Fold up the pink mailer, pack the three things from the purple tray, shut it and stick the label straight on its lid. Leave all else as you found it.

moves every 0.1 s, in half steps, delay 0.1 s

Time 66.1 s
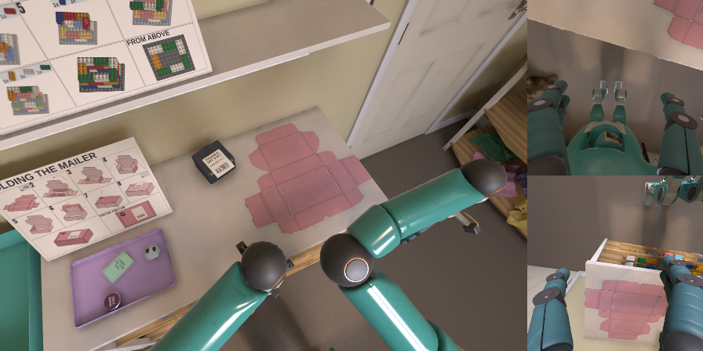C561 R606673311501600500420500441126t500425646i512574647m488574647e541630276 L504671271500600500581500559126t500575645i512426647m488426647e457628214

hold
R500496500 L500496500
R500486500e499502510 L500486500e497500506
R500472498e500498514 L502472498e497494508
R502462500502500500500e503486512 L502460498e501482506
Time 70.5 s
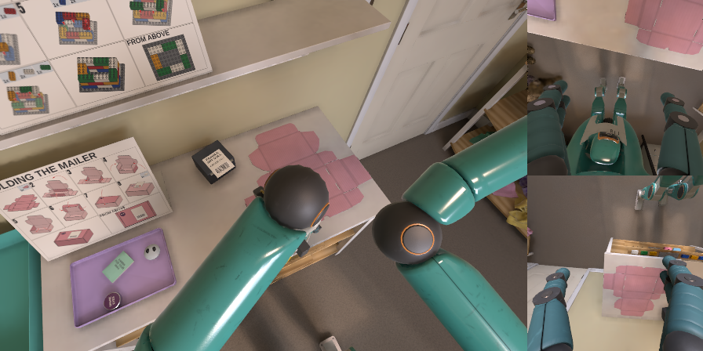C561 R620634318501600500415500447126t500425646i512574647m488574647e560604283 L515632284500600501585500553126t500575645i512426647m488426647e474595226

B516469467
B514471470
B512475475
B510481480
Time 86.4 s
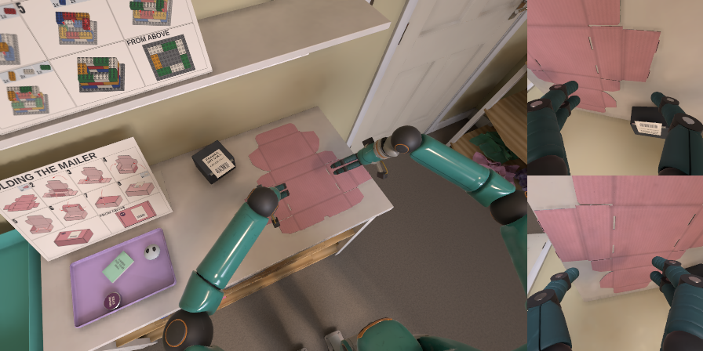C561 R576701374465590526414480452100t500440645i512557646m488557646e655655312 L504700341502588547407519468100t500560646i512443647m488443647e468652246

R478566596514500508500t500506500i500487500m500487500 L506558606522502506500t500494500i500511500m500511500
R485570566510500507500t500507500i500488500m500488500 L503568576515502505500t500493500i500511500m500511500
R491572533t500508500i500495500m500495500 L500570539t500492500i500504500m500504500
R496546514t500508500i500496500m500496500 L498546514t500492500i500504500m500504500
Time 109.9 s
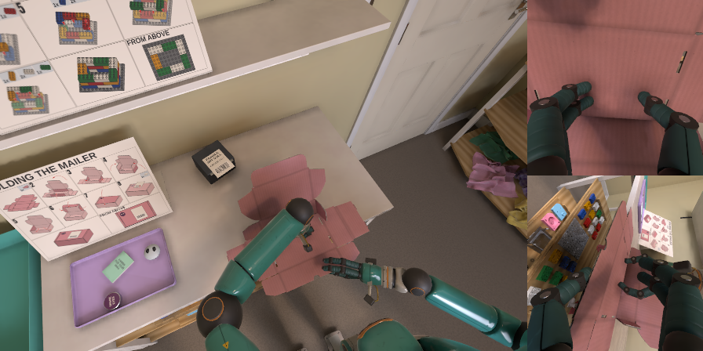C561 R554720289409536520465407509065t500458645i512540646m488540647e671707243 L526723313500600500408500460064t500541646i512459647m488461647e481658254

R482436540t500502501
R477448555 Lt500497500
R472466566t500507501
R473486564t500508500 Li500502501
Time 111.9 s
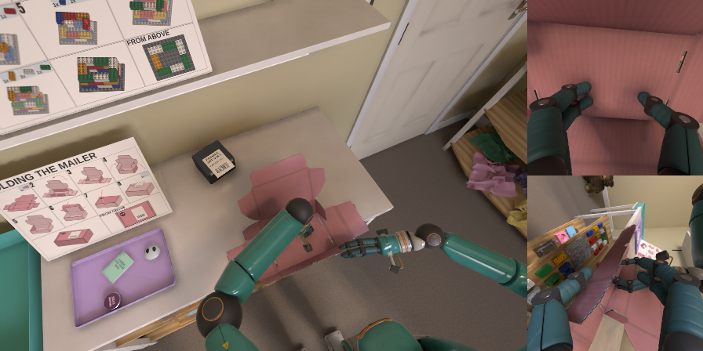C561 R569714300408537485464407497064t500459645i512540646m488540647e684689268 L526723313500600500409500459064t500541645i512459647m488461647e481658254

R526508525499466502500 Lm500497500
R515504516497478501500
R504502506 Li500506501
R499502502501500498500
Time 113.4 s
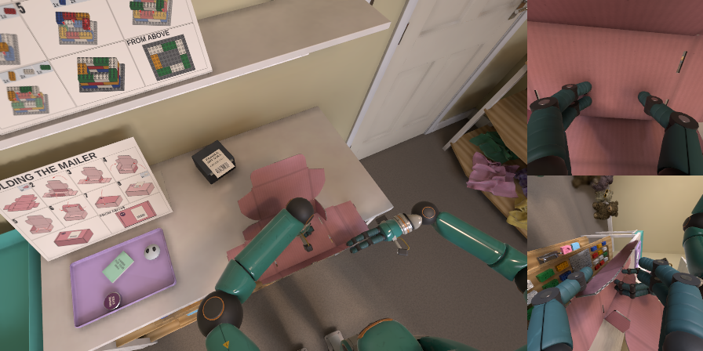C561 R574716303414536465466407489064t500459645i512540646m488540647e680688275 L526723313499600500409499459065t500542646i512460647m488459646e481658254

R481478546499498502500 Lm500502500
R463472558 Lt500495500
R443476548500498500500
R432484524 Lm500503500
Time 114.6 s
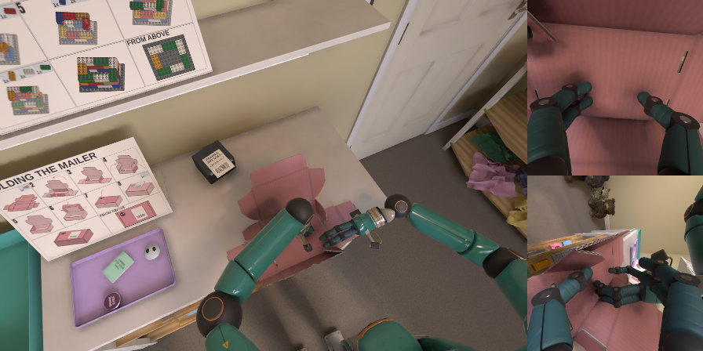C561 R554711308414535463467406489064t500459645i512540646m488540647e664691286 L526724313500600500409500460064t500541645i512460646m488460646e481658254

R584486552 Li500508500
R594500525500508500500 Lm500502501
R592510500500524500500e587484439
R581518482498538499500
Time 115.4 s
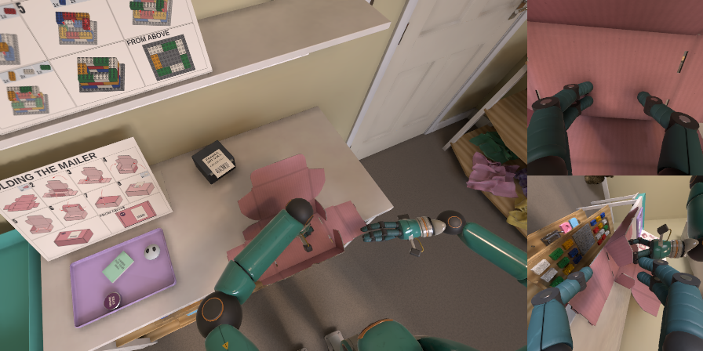C561 R588719312407536496464407500064t500459645i512540646m488540647e691686261 L526723313500600500408500460063t500540646i512461647m488460647e481658254

R505538503 Lt500496500
R499510502
Li500505500
hold
R497502512
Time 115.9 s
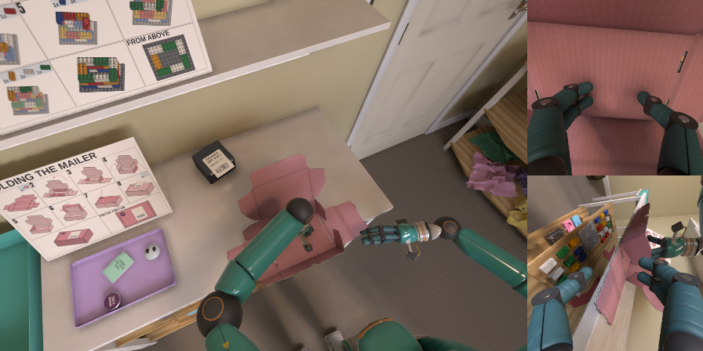C561 R589724312407536496464407500064t500459645i512540646m488540647e689688259 L526723313500600500408500460063t500540646i512461647m488460647e481658254

R489502533e487500529 Lt500497500i500505500m500501500
R484502545
R484502550 Li500504500
R488486541
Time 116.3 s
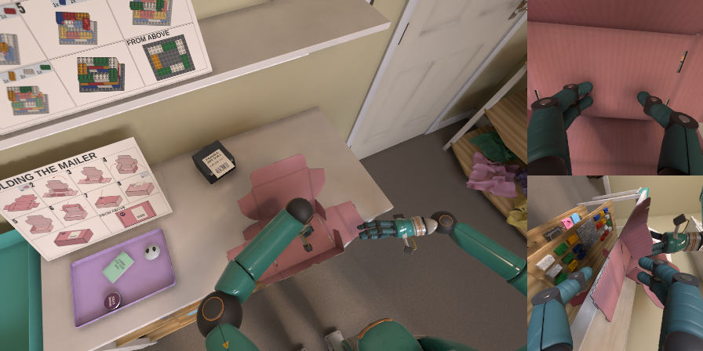C561 R587724318407536496464407500064t500459645i512540646m488540647e687689264 L526723313500600500408500460063t500541645i512461647m488460647e481658254

R492460523
R492446514498496499500 L498524495
R485446517500490500500
R482456520500482500500 Lt500498500i500503500
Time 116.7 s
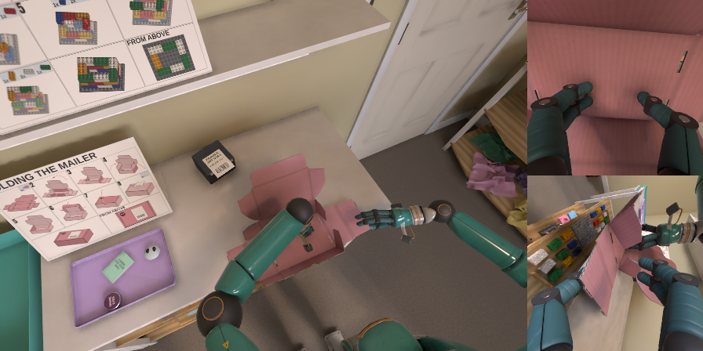C561 R585717324407536494464407500064t500459645i512540646m488540647e685687271 L526723313500600500408500460063t500540645i512461646m488460646e481658254

R484468517500472500500
R486476516500466500500
R485476513498464499500 Li500502501
R473464510498472499500
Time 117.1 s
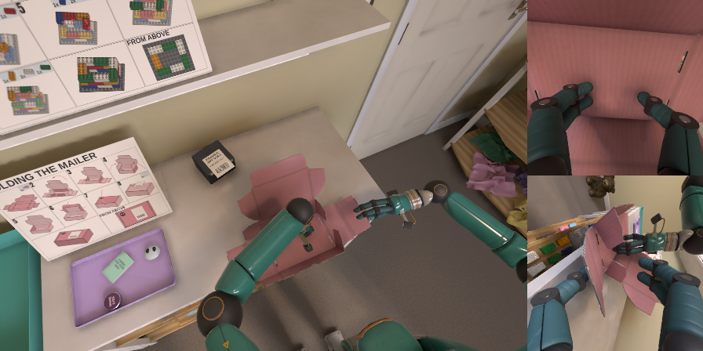C561 R582709327410536477465407494065t500458646i512540646m488540647e678684282 L526724313500600500408500460063t500541645i512461646m488460646e481658254

R455444506500484500500e466476546
R438438496t500502500e473480536 Lt500498501
R425444481e472488527 Li500501501
R419460470e470500522
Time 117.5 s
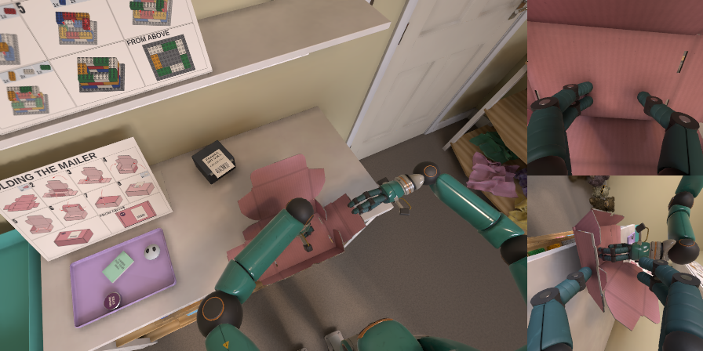C561 R573697328414535464466407489065t500458646i512540646m488540647e670679293 L526723313500600500408500460063t500541645i512461646m488460646e481658254

R422474469t500502500e468504518
R443488476
R474494490 Lm500500501
R516506509 Li500500501
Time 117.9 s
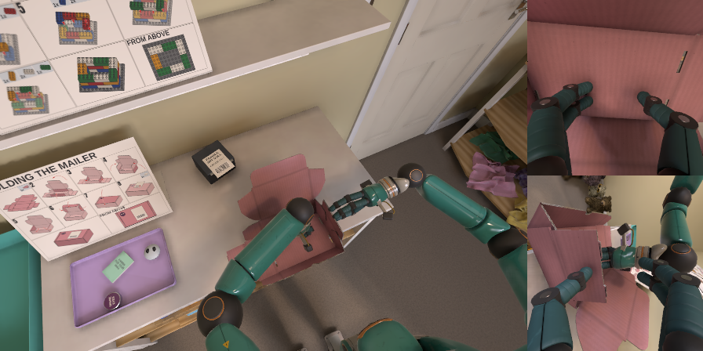C561 R557691322414536464466407489064t500459646i512540646m488540647e664679297 L526723313499600500408499460063t500541646i512461646m488460647e481658254

R556516526
R580530537 Lt500499500
R582542538
R578538536 L486510487499496497500t500494500i500505500m500505500
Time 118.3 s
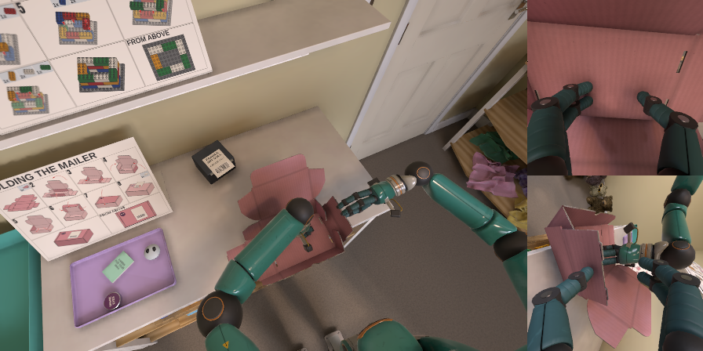C561 R567694326414535464466406489063t500460646i512540646m488540647e668679294 L526723313500600500408500460063t500540646i512461647m488460647e481658254

R576522535502500496500t500499500e527482495 L467486476499486493500t500495500
R553496524507500484500 L447472467503472484500t500497500
R511472505514498465500 L434472466507458475500t500495499i500503499m500504499
R480464491518498451500 L427488462507452470500t500485497i500510498m500510498e418508410
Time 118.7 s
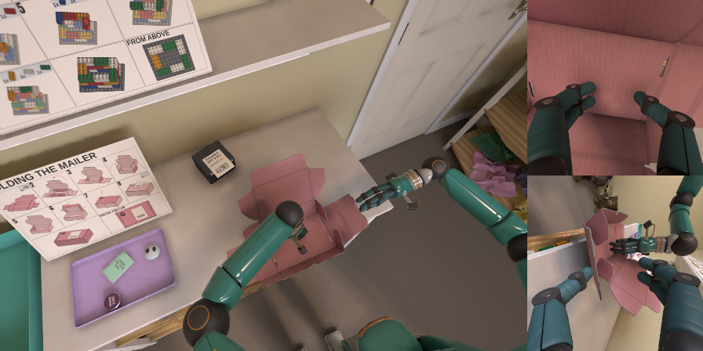C561 R583698333415540465462408487063t500460646i512540646m488540647e674676293 L520720309506600501414506450054t500535646i512465647m488464647e472658248

R472462489522500448500 L426492464508450468500t500497500i500503500m500503500
R461474484521500450500 L429494467506450468500t500504501i500499501m500499501
R442490478521500450500 L434496472503452464500
R428502474522500448500 L441498480501454463500m500498500
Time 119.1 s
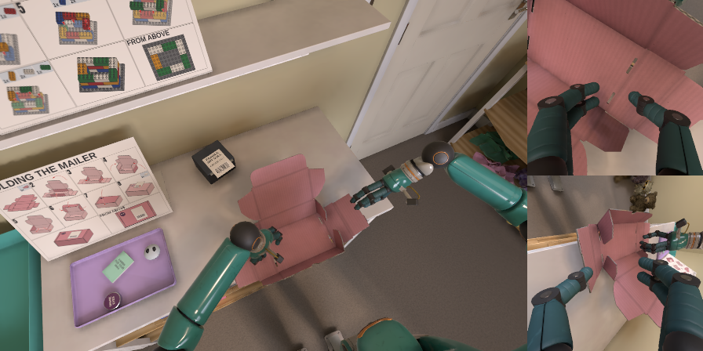C561 R577691331437573473432431474064t500459645i512540646m488540647e672660303 L504717302526596513442527423043t500529645i512469646m488469646e456660227

R424506474522500448500 L448502489499454460500t500502500
R422514473523500451500 L453504496497456459500
R418524471521500455500 L455506497497458459500
R410538470518500456500 L456504495497458459500
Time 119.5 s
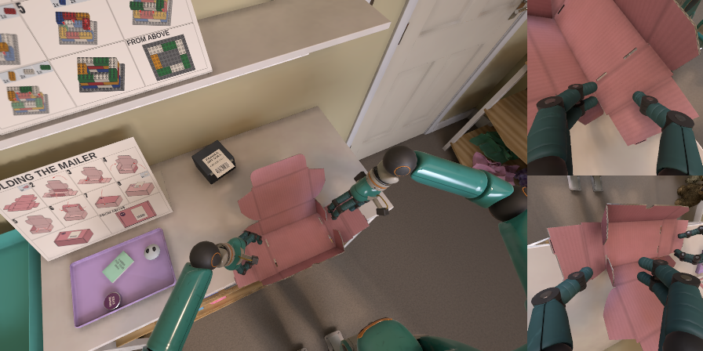C561 R559693325474596488411472465064t500459645i512540646m488540646e641651317 L492716299549583528487538408050t500534645i512467647m488467646e450665208

R402552468517500459500 L456504495497456459500
R415570474514500469500 L458506496498456457500
R448586485 L458506496498458457500
R477594494 L460506515496460456500
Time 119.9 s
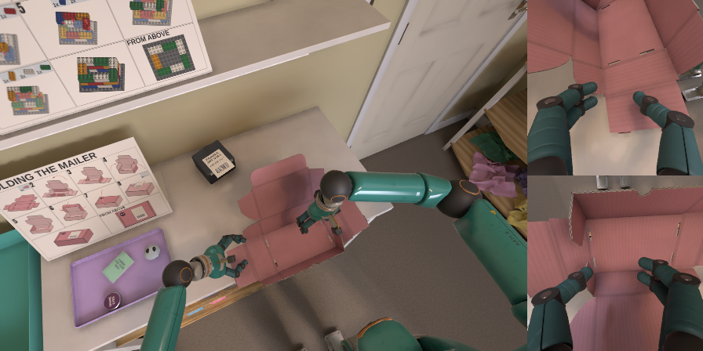C561 R541706319501600499407501463064t500459645i512540646m488540646e613653315 L483717298561566544530533410050t500534645i512467647m488467646e450671197

R486594498 L461508551495464454500
R489580499500500500500 L460514578494468451500
R496560500 L458516591494470451500
R500536500 L482518588494474460500
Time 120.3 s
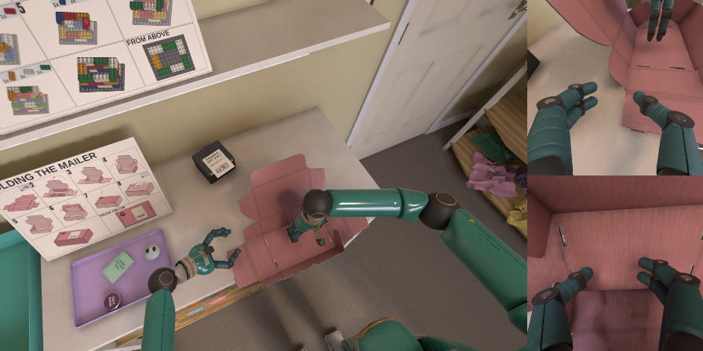C561 R538723318502600499407501463064t500459645i512540646m488540646e611660312 L475718308566548557558515420050t500534645i512467647m488467646e456677204

R504524500 L520520575497484477500e539510573
R504524500m500502501 L532518554498492490500e525506547
L514508526
Ri500502501m500503501 L501504507
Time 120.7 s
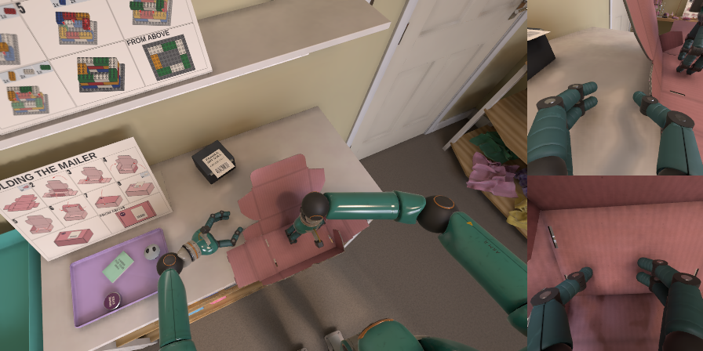C561 R538725318501600499407500463062t500459645i512539646m488538646e610661311 L477721324567535565569500428050t500534645i512467647m488467646e464680220

Ri500502502 L497500501
Ri500503502m500504502
hold
hold
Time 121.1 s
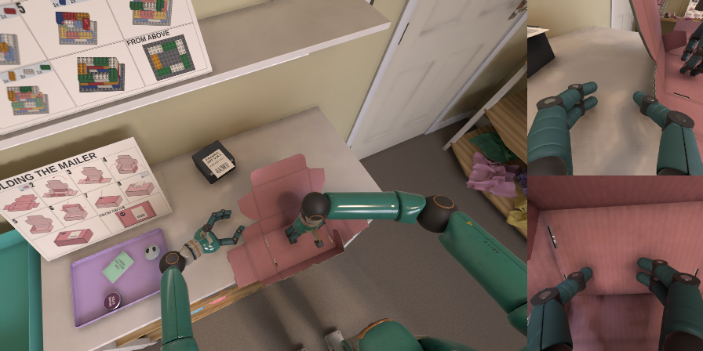C561 R538725318500600499407500463062t500459645i512539646m488538646e611661311 L477721325567536565570500428050t500534645i512467647m488467646e464681220

Rm500505502 L496498505
Ri500504502
Rt500500501m500506502
Rm500506501
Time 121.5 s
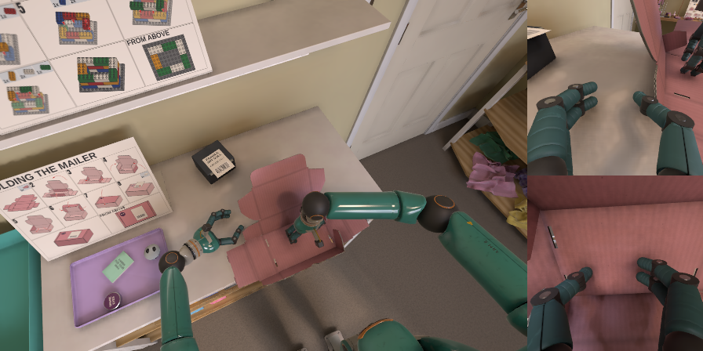C561 R538725318500600499407499463062t500459645i512539647m488538647e611661312 L477721325567536565570500428050t500534645i512467647m488467646e464680221

Rt500499501i500505501
Rm500507501 L501500503
L516500494
Ri500505501 L532498484
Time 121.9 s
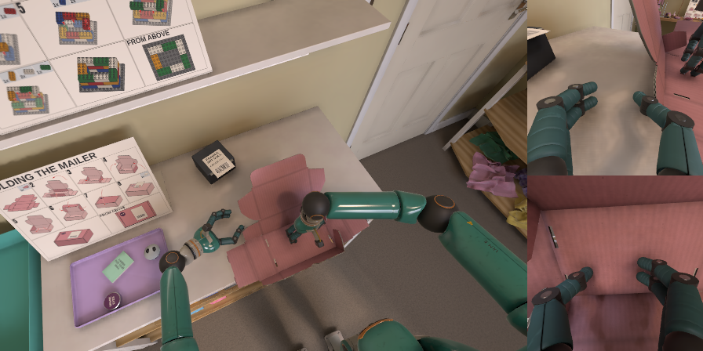C561 R538725319500600499407500463062t500460646i512539647m488539647e611661312 L477721325567536565570500428050t500534645i512467647m488467646e464680221

Rm500507501 L534498478
Ri500506501m500508501 L527496475
L519498473501500498500
L515498472
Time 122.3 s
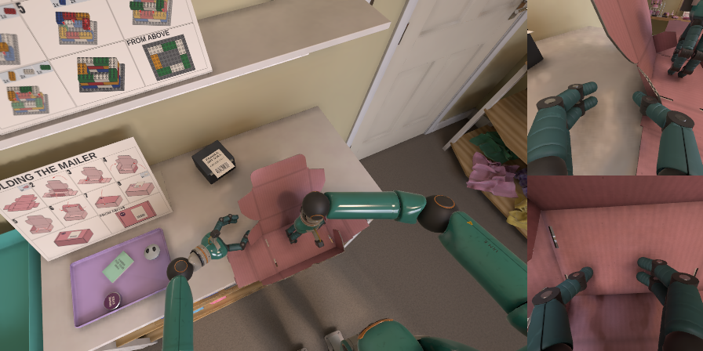C561 R538725319500600499407500463062t500460646i512539647m488539647e611661312 L484720319567536565570500428050t500534645i512467647m488467646e462683212

Rt500498500m500508500 L518498471
Ri500506501m500509500 L526498472t500501500
Rt500497500 L530500478
L533500486t500502501
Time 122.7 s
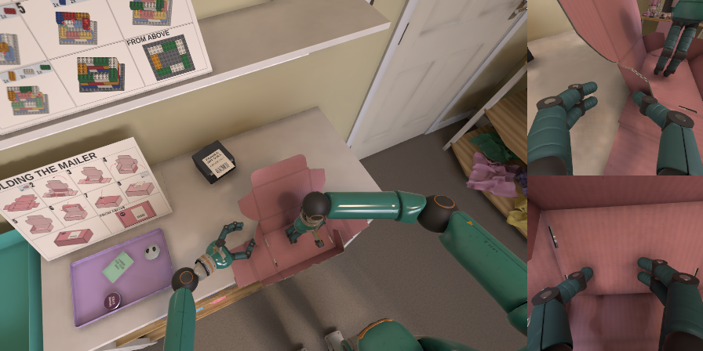C561 R538725319500600499407500463064t500460645i512539646m488541646e611661312 L489719313567535566570500429049t500533645i512467647m488467646e461685203

Ri500507501 L532500497e495498491
Rm500504501 L526500505
L516500514t500502500
Rt500497501m500503501 L510502522
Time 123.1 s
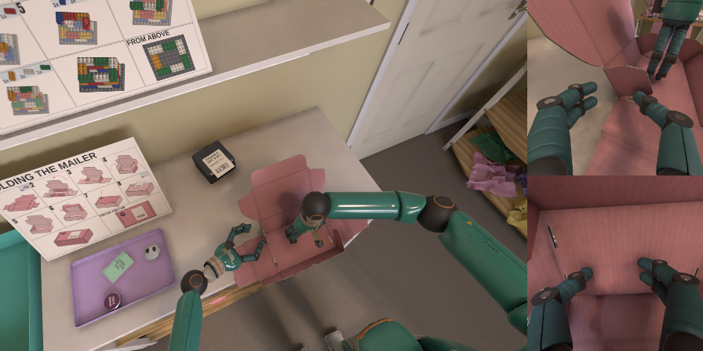C561 R538725319500600499407500463065t500459645i512539646m488543646e611661312 L495719312567535565570500429050t500534646i512467647m488467646e460685201

Ri500508501m500502501 L513502524
L523504522t500496500i500505500m500504500
Rm500501501 L530502520t500495500m500505500
L533502519t500495500i500505500
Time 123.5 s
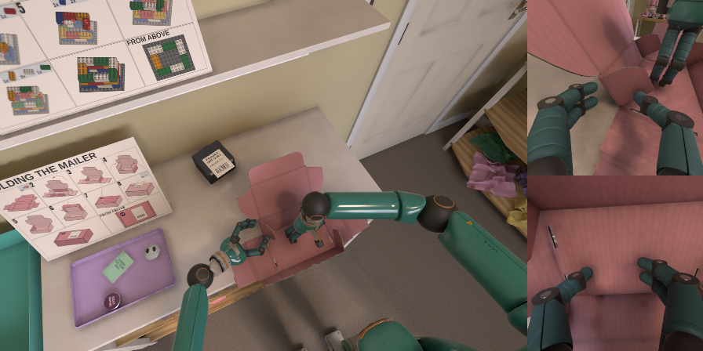C561 R538725319500600499407500463065t500459646i512539646m488543646e611661312 L500719317567535565570500428046t500533646i512470647m488469646e462686206

Ri500509501m500500501 L526502514t500495500i500501500m500505500
Rm500500501 L521502507t500495500m500505500
Rm500499501 L514502504t500495500m500505500
L514502502t500495500m500505500
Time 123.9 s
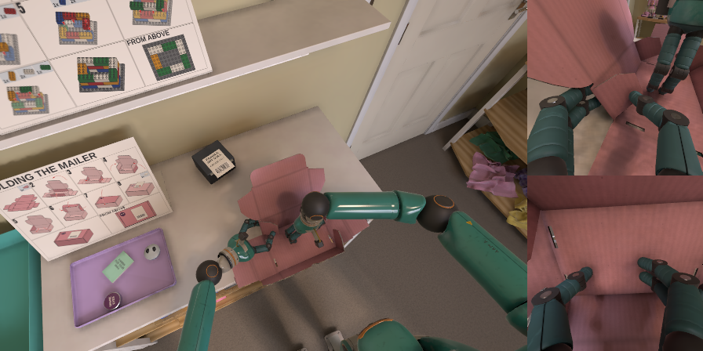C561 R538725318500600499407500463065t500459646i512539646m488543647e611661312 L505719319567535566570500429038t500528646i512470647m488474646e463686207

Ri500510501m500498501 L514502502t500495500m500505500
L514502502t500495500m500505500
Rm500497501 L514504502t500500499m500505500
L513504501t500499500m500501500
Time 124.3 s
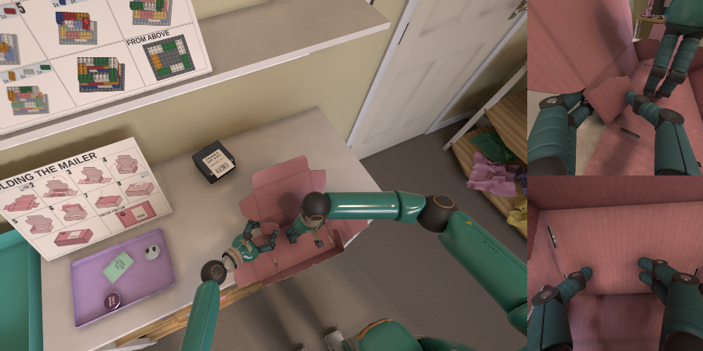C561 R538725318500600499407500463065t500459646i512540646m488542647e611661312 L508719319567535566570500429030t500522645i512470647m488479647e464687207

L508502502t500495498i500506498m500504498
Ri500509501m500496501 Lt500488497i500510498m500509497
Rt500498500 Lt500486495i500512497m500512496
Lm500512496
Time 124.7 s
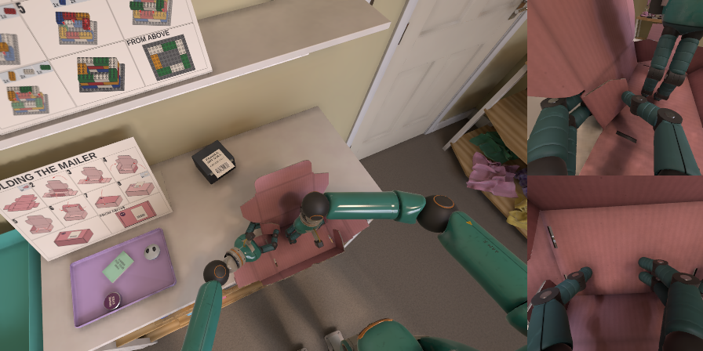C561 R537725318500600499407500463066t500458646i512540647m488542647e611661312 L509719319567535566570500429016t500513643i512477645m488482646e464687207

Rm500496501 Lt500493498i500509498m500513496
Rm500495501 Lt500497500i500505499
L496502498t500501502i500501501m500506499
L493502497t500503502m500504500
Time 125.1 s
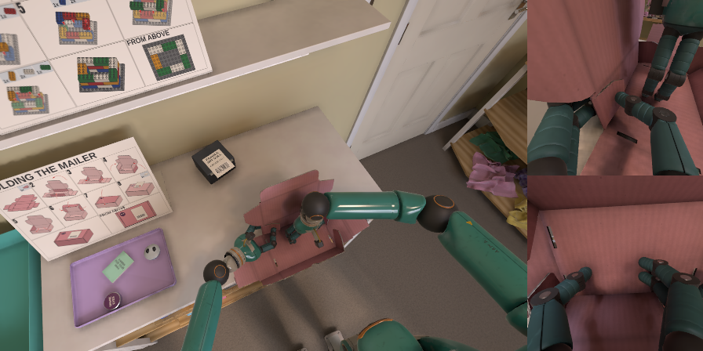C561 R537725318500600499407499463066t500458645i512541647m488541647e611661312 L509719319567535566570500429006t500508642i512483644m488487645e464687207

Rt500500501i500504501m500497500 L491504496t500504502i500498501m500503500
Rt500504500i500498500m500496500 L485504493t500503502i500498501
Rt500507499i500494499m500494499 L468502483t500503502i500498501m500503499
L450500470t500501501m500502500
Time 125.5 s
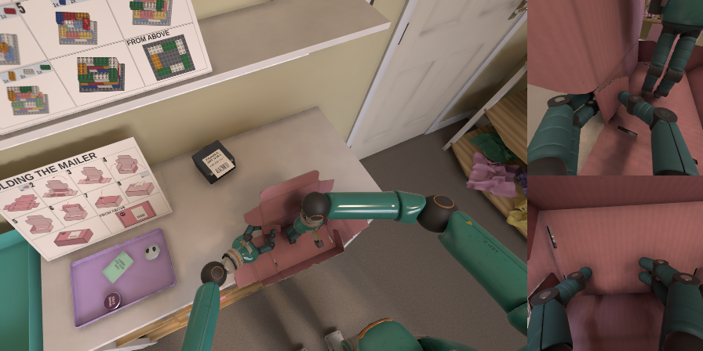C561 R537725318500600499407500463066t500458645i512541646m488542647e611661312 L507719317567535565570500428013t500513644i512481645m488485646e464687206

Ri500494500 L445500448500506500500t500499499i500500499m500502499
Rt500506500 L452500427500512500500i500501499m500501499e477486445
Ri500496501m500496501 L468500406500520500500t500507500i500495500m500492500
Rt500503501i500497501 L483500389501530498500t500513501i500491501m500488500
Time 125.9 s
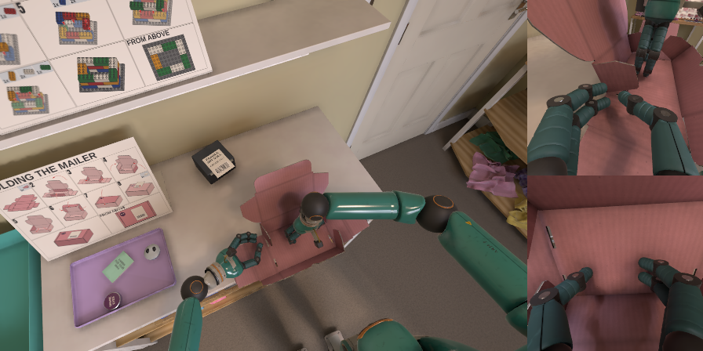C561 R537725318500600499407500463064t500459645i512540646m488541646e610661312 L496719300572535559563500423015t500514644i512480645m488484646e458684193

Ri500498501m500497501 L495506381499534497500i500493501
Rt500502500 L504510381500534500500t500507501i500498501m500494500
Rt500501500m500498500 L514514383500530500500i500500501e491482439
L525514393499524497500t500502500e495482438
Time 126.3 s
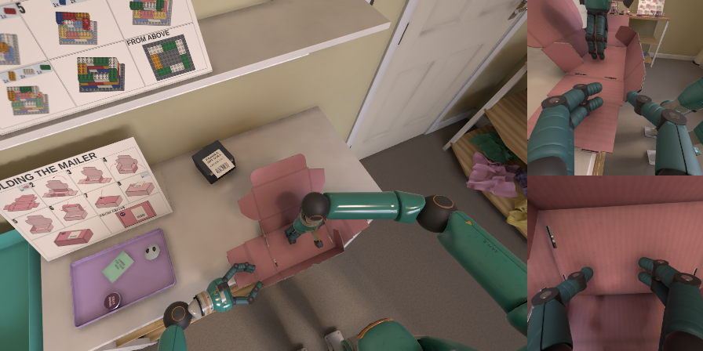C561 R537725318500600499407500463064t500460645i512540646m488541646e610661312 L496720277583535543546500411033t500525645i512474646m488475646e457682182

Ri500499500 L547510427499514497500
Rt500500501 L561506464500506500500t500501500
L543504489
Ri500499501 L513502500
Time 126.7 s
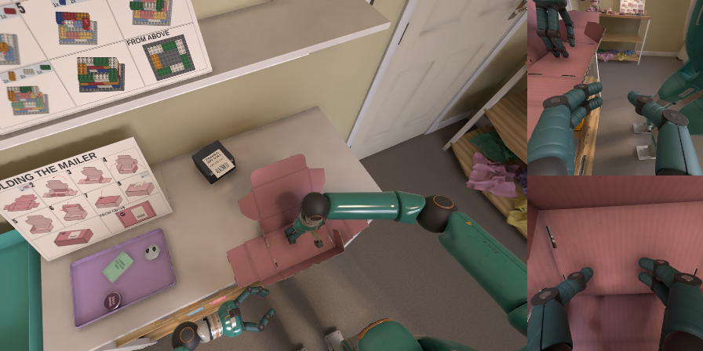C561 R537725318500600499407500463064t500460645i512541646m488541646e610661311 L507722262587534535538500407035t500527645i512474647m488474646e457680171

hold
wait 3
L501502503
L501504503
hold
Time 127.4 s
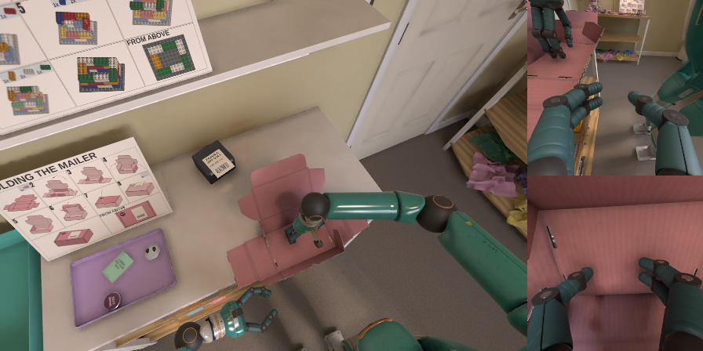C561 R537725318501600499407500463064t500460645i512541646m488541646e610661311 L507722262587534535538500407035t500527645i512474647m488474646e457681170

hold
hold
L503500521
L508498541
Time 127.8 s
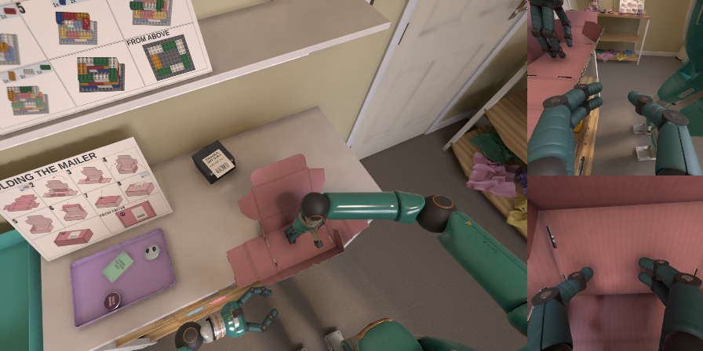C561 R537725318501600499407500463064t500460645i512541646m488541646e610661311 L507722263587534535538500407035t500527645i512474647m488474646e457681171

L502496547
L494496541
L490496537
L486496535
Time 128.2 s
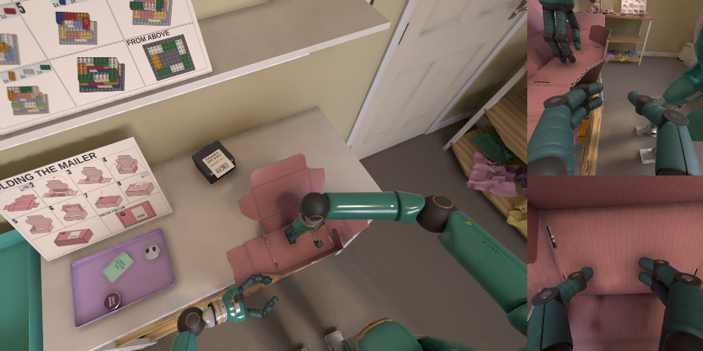C561 R537725318501600499407500463064t500460645i512541646m488541646e610661311 L507721273587534535537500407035t500527645i512476647m488474646e458683180

L491496538i500498499
L498498543
L505498542i500497500
L511498538
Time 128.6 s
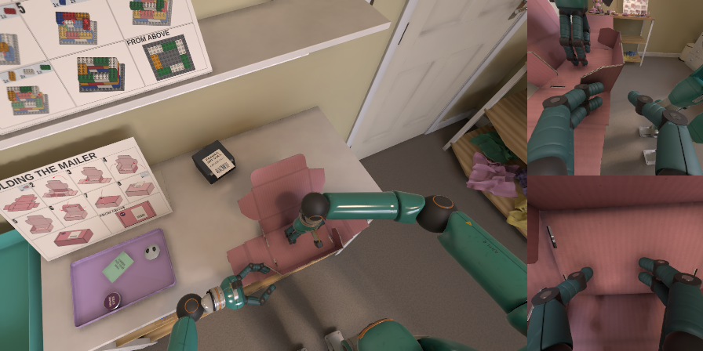C561 R537725318501600499407500463064t500460645i512541646m488541646e610661311 L506720280587534535537500407034t500527645i512476645m488474646e458684186

L517500530
L522502519i500496501
L522502506
L520502496
